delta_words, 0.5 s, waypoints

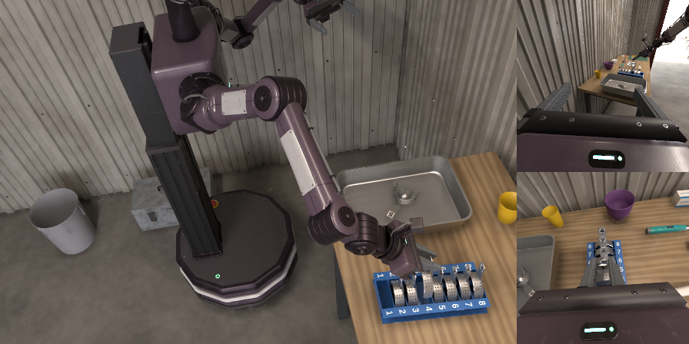R 240 971 543, 74 67 3, 4 0 -100, 19. L 128 854 1317, 49 7 -87, -87 8 -49, 110. Camera 1140, -11 75 65, 99 14 0

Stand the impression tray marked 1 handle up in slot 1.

R left 9 up 85 near 1 tipaway 0 close 19 L right 0 tipaway 0
